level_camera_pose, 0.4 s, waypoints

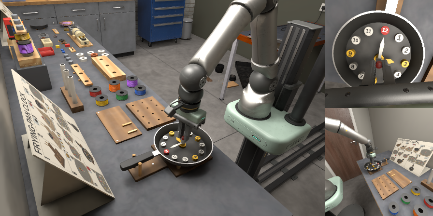R 104 515 578, 0 100 0, -76 0 65, 13. Camera 600, 3 57 82, 100 -6 0
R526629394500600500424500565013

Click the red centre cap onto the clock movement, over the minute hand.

R526632394500600500424500565000
